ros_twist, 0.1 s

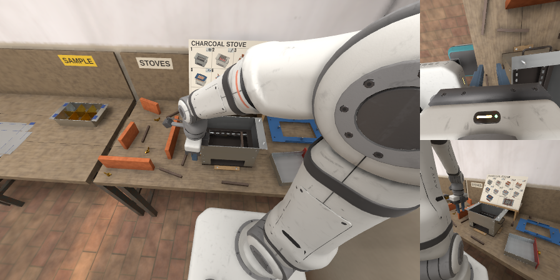R 322 244 175, 0 6 -100, 100 -1 0, 28. Base. Camera -2 157 674, 62 6 -78, 10 -100 0

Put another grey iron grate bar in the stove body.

twist: {linear: {x: -0.038, y: 0.158, z: -0.152}, angular: {x: -0.08, y: -0.03, z: -0.26}}
gripper: {position: 0.028}
cmd_vel: {linear: {x: 0.000, y: 0.000}, angular: {z: 0.00}}
